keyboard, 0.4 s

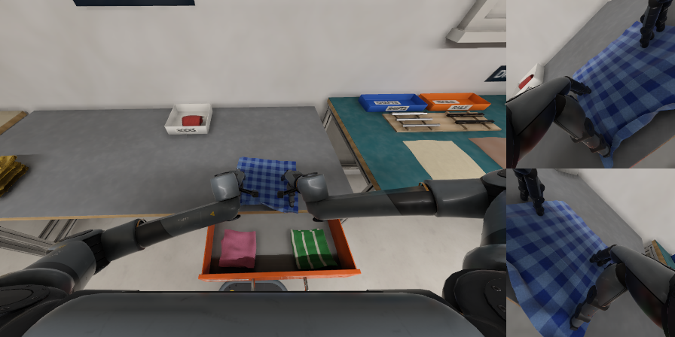R 145 605 358, 1 100 -1, -9 1 100, 96, tips 17 -18 120, 29 107 123, 6 112 123, -18 107 121. L -58 606 362, -1 100 0, -8 0 -100, 96, tips 17 13 122, 29 -108 123, 6 -121 121, -18 -106 121. Base. Head 0 52. Camera 1420, 0 79 62, 100 0 0

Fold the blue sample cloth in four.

R> s5 thumb 0 2 1 middle 0 -3 1 L> f2 s5 index 0 1 0 middle 0 9 2
